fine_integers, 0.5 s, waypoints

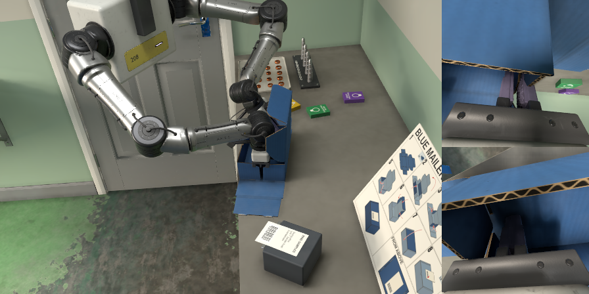R 597 -69 837, 0 0 -100, -43 90 1, 0. L 535 96 880, 49 23 -84, -42 91 1, 9. Base. Camera 1242 -996 1776, -53 61 -59, 80 59 -11
59664,-6918,83746,6975,-30595,-88,0,53535,9637,88033,-5491,25221,1731,947,0,0,0

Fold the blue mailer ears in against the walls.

59431,-6932,82275,6925,-30476,-224,16,51958,9405,90235,-5521,25202,1748,970,19,13,3
